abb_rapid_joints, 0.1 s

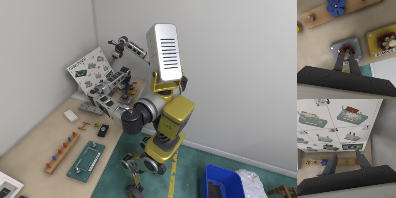R joints 86 25 -57 57 -108 89 -6, 647 -180 204, 35 24 -91, 56 -83 0, 56. L joints 79 -1 -82 82 -102 96 75, 401 -86 55, 0 0 -100, -13 -99 0, 18. Torso joints 387. Base. Camera -209 536 787, 40 -64 -65, -78 -61 13
T_ROB_R: MoveAbsJ [86.3,24.8,-57.1,57.0,-108.3,88.9,-6.5], vmax, fine, tool0;
T_ROB_R: g_MoveTo 56.1;
T_ROB_L: MoveAbsJ [78.9,-1.3,-82.3,82.2,-102.2,96.1,74.7], vmax, fine, tool0;
T_ROB_L: g_MoveTo 17.8;
Set_torso [387.1];
Set_base [0.0,0.0,0.0];

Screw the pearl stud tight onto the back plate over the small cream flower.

T_ROB_L: MoveAbsJ [80.4,-1.4,-84.1,82.0,-100.6,94.8,47.8], vmax, fine, tool0;
T_ROB_L: g_MoveTo 9.8;
Set_base [-0.2,0.1,0.0];
